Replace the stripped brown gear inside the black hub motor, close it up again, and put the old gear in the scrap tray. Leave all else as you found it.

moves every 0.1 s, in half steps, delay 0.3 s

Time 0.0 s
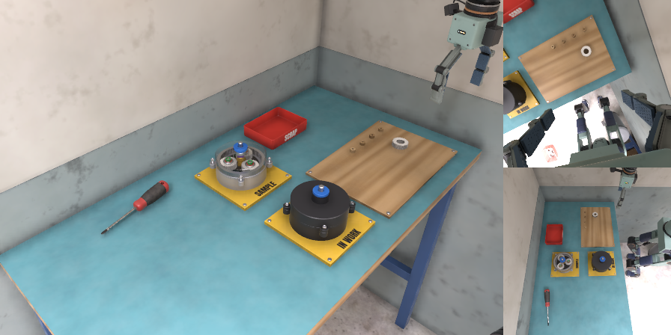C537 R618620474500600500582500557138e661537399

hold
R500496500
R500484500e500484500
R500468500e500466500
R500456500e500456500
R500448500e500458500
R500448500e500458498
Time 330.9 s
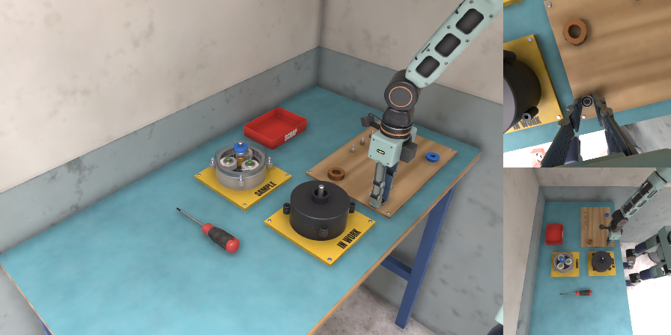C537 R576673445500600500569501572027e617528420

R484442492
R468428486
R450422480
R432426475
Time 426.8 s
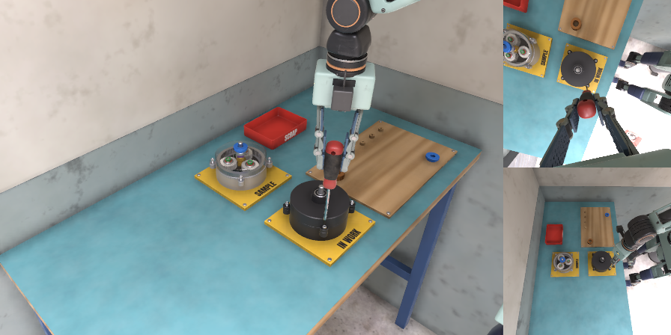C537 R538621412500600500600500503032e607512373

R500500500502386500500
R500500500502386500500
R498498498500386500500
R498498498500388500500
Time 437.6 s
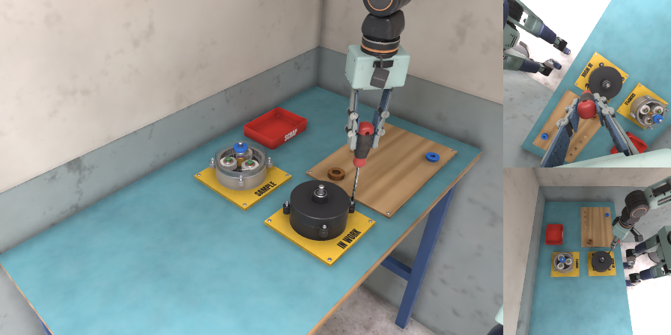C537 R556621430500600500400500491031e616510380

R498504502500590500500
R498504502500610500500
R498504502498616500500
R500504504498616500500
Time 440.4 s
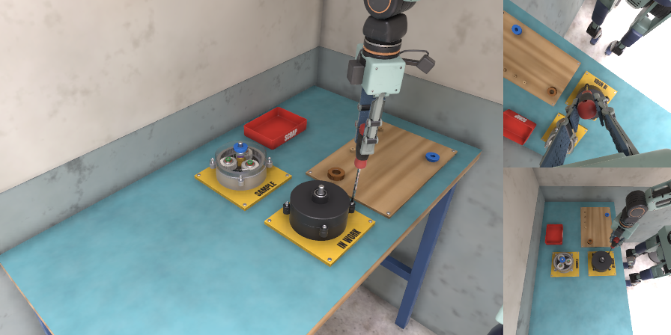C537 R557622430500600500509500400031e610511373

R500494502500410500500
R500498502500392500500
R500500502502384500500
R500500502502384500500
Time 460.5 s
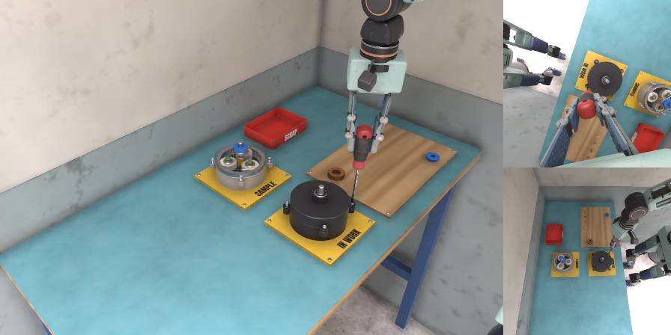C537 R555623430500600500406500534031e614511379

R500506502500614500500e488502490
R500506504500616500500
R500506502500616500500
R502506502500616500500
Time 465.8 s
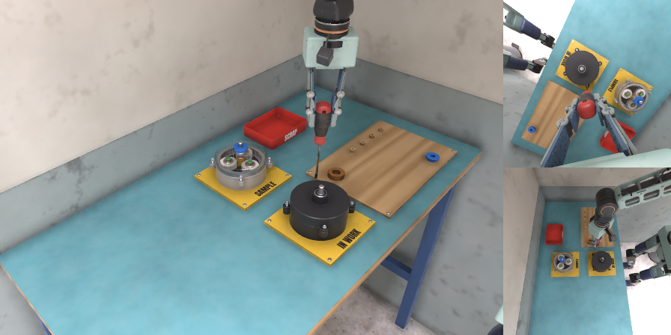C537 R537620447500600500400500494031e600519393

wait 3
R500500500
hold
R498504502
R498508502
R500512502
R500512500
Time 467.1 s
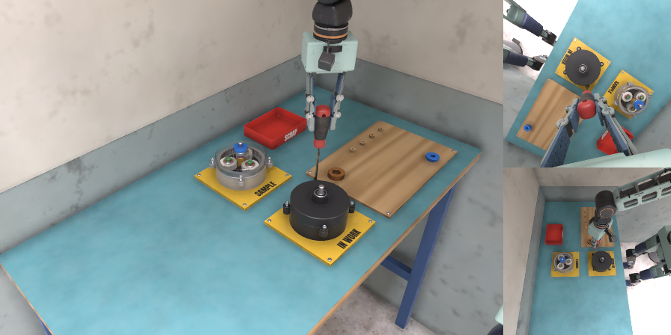C537 R537622448500600500400500493031e599520394

R498506500500612500500
R498506502500616500500
R498506502500618500500
R498506502500614500500e480506482
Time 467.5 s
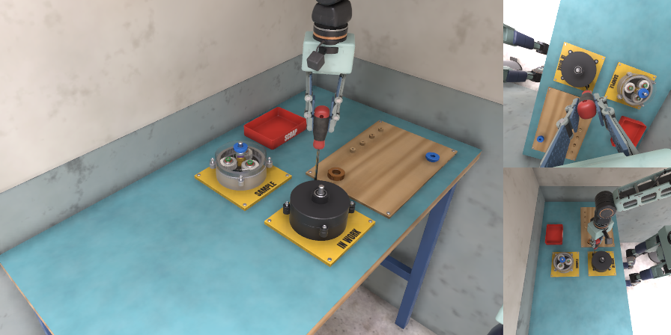C537 R537622448500600500407500536031e597520392

R500506502500616500500
R500504504500614500500
R500504504498616500500
R502504504498614500500
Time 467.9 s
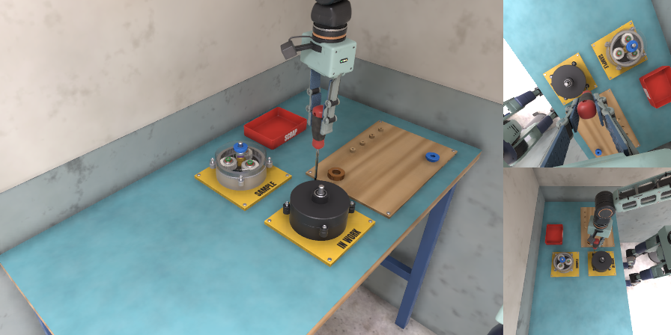C537 R537622448500600500467500594031e593521388

R502504502500614500500e480506480
R502504500500616500500
R502504500500614500500
R502504500500614500500
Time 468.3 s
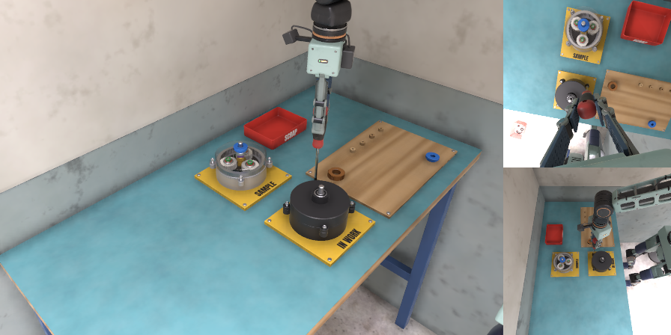C537 R537622449500600499550500587031e590522385

R502504500500616500500
R502504498500614500500e476512476
R502504498500614500500
R500504498500616500500
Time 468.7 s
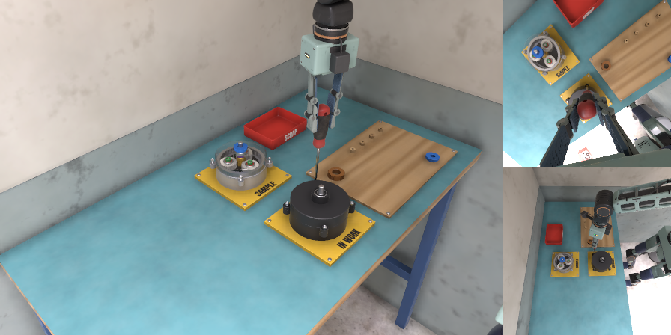C537 R537622449500600500598500519031e586524381

R500504498500616500500
R500504498500616502500
R500504496500612502500e472518472
R498504496500606500500
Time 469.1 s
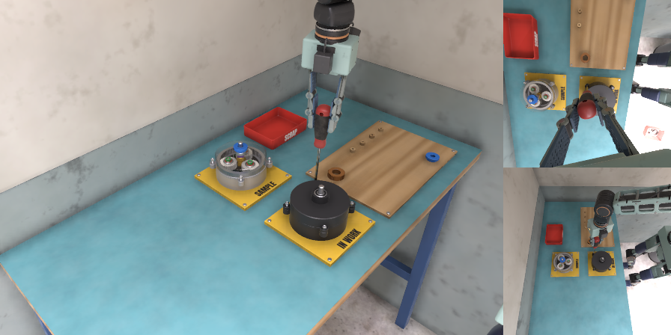C537 R538622449500600500579500438031e581526377

R496504498500568500500
hold
R500504500500504502500
hold
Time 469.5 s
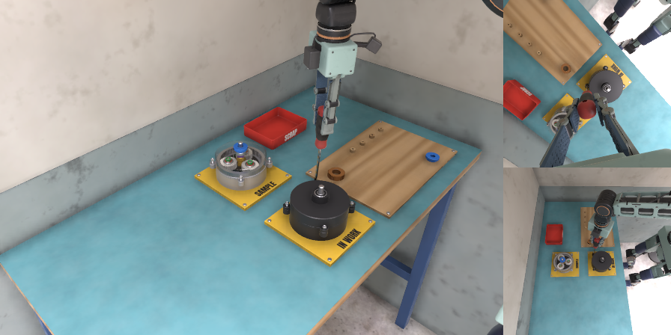C537 R538622448500600500512500401031e576530372

R498502500
R498496500
R498490502500492500500
R498490502500452502500
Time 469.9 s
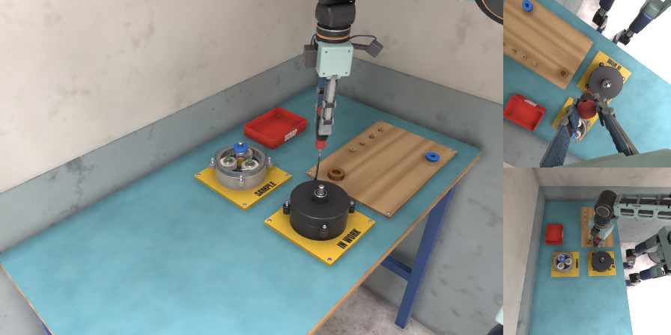C537 R538622448500600500507500400031e576530372

R500494502500410502500
R502498504500392500500
R500498504502388500500
R498500502502386500500
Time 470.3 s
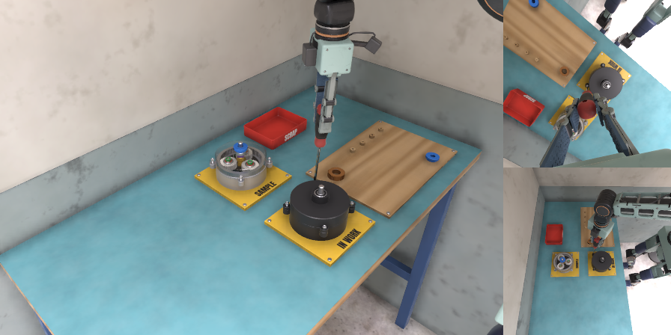C537 R538621448500600500531500405031e579527374

R498500502500384500500e518490520
R498500502500386500500
R496498500500386500500
R496498500500386500500
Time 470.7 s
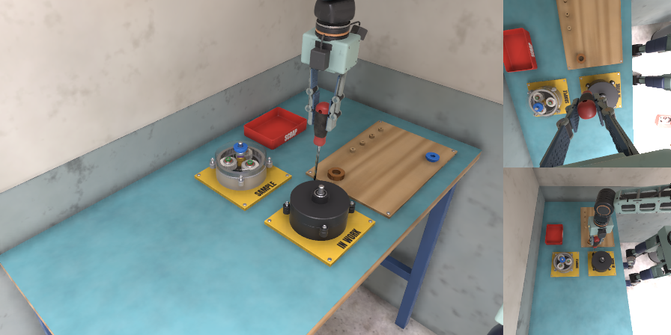C537 R538621449500600500592500461031e584524379

R496500500500384500500
R498500498502386500500
R498498496502386500500
R498498496500388500500e512496512
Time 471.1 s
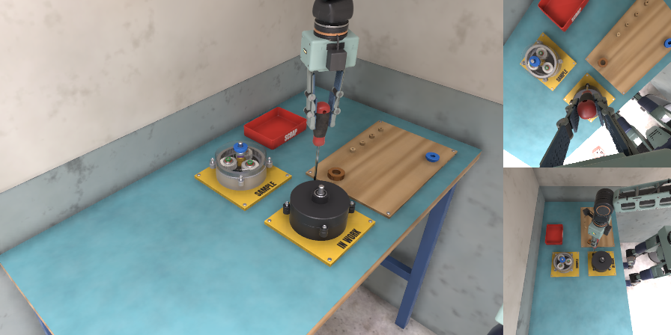C537 R537621449500600500590500544031e588523384

R498500498500386500500
R498500496500384500500
R500500496500388500500
R500500498500388500500
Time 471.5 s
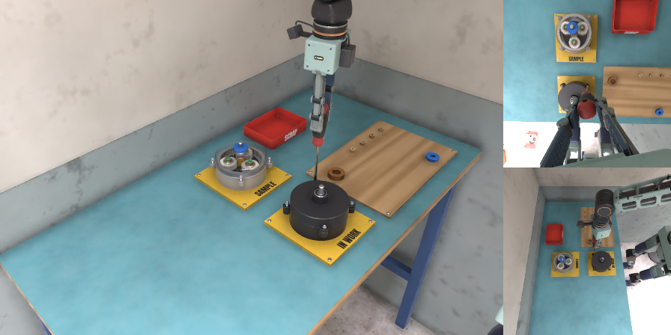C537 R536621449500600500526500597031e592521387

R502500498500384500500
R502498496502386500500
R504498496502384500500
R504500498500388500500e512498508
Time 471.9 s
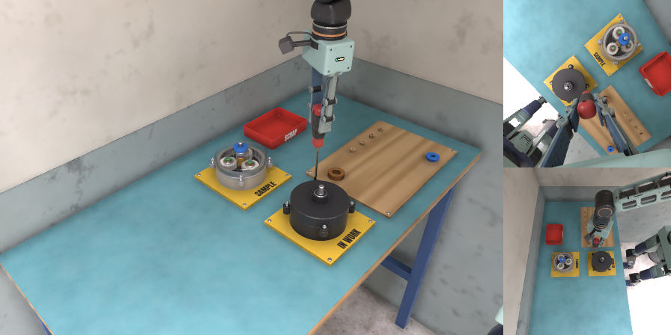C537 R536621448500600500445500583031e596520390

R504502498500394500500
R502500498500434500500
R500498500500476500500
R498500500
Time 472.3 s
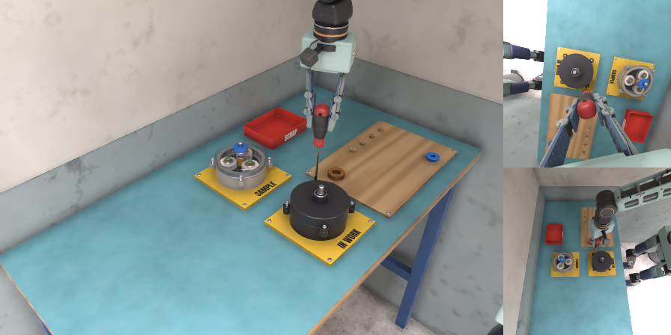C537 R537621448500600500401500513031e599520392

R500504500
R500508500
R500512500500508500500
R498508500500548500500
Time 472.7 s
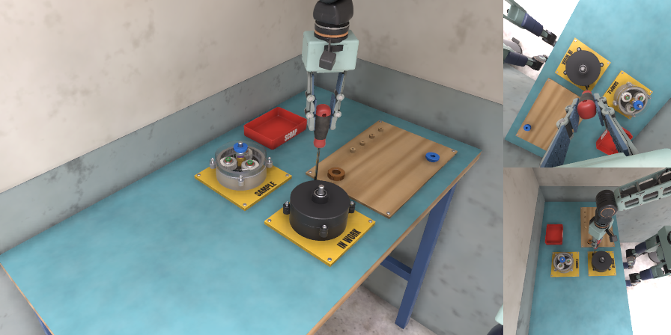C537 R537621447500600500400500493031e599520393

R498504500500590500500
R496504502498610500500
R496504502498614500500
R498504502500614500500
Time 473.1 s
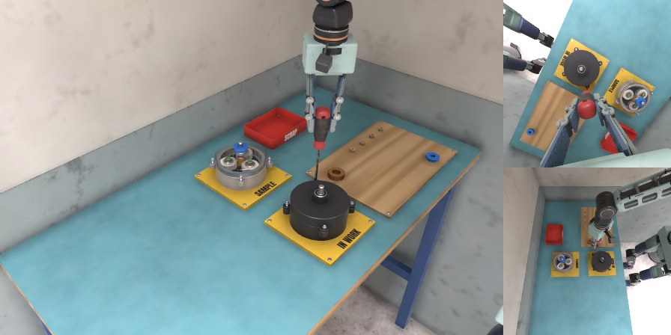C537 R537622447500600500401500517031e598520392

R498504502500614500500e480504482
R500504504500618502500
R500504504500618500500
R500504502500616500500
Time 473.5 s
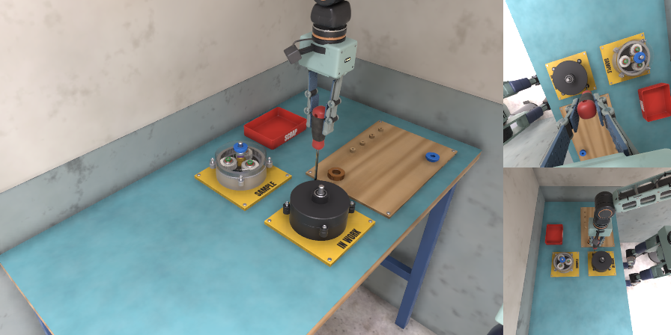C537 R536622448500600500447500584031e594521389

R500504502500616500500
R500504502500616500500e478508480
R502504502498618502500
R502504502500618502500
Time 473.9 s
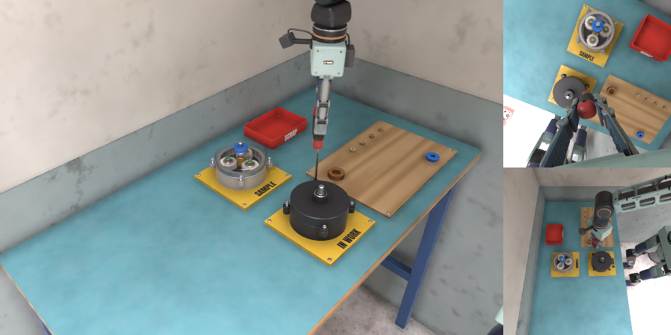C537 R537623449500600500529500596031e591522386

R502504500500616500500
R500504500500614500500
R502504500500614500500e476512476
R502504498500616502500
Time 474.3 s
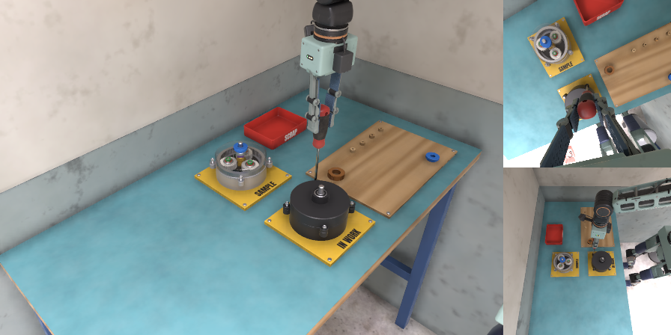C537 R537623449500600500592500540031e587523382

R500504498500616502500
R500504498500616500500
R498506498500614500500e472518474
R498506496500614500500
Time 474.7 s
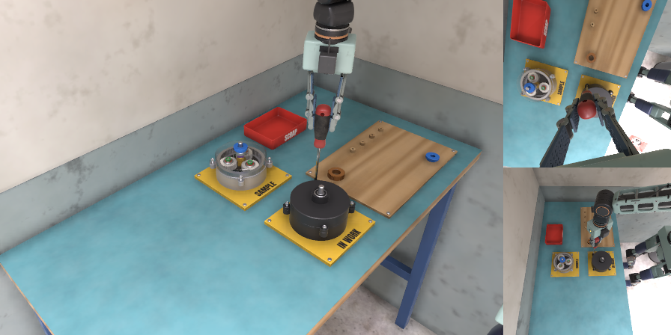C537 R538623449500600500590500457031e582526378

R498504496500610500500
R498504498500568502500
hold
hold
